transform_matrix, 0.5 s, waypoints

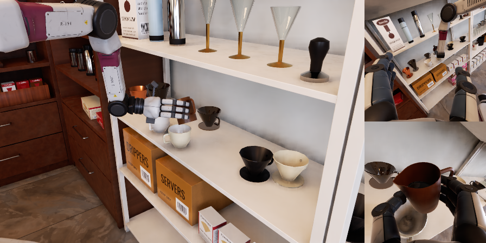R 569 -551 145, 27 -94 -19, -85 -33 41, 59, tips 0 -43 145, 23 33 147, 0 34 147, -23 36 146. L 460 119 404, 30 -95 -8, -88 -24 -41, 126, tips 0 76 145, 23 -74 147, 0 -74 147, -23 -74 147. Camera -433 -729 535, 91 17 -39, 17 -99 -2
right matrix: 0.445 -0.853 0.274 0.569 -0.048 -0.328 -0.943 -0.551 0.894 0.406 -0.187 0.145; gripper: 0.059; thumb: 0.000 -0.043 0.145; index: 0.023 0.033 0.147; middle: 0.000 0.034 0.147; ring: -0.023 0.036 0.146
left matrix: -0.373 -0.878 0.302 0.460 -0.193 -0.244 -0.950 0.119 0.908 -0.413 -0.079 0.404; gripper: 0.126; thumb: 0.000 0.076 0.145; index: 0.023 -0.074 0.147; middle: 0.000 -0.074 0.147; ring: -0.023 -0.074 0.147

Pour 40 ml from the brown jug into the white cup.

right matrix: 0.569 -0.780 0.262 0.629 0.083 -0.262 -0.961 -0.485 0.818 0.569 -0.084 0.140; gripper: 0.045; thumb: 0.000 -0.017 0.140; index: 0.023 0.020 0.144; middle: 0.000 0.020 0.144; ring: -0.023 0.023 0.144
left matrix: -0.374 -0.877 0.301 0.459 -0.192 -0.244 -0.950 0.120 0.907 -0.413 -0.077 0.405
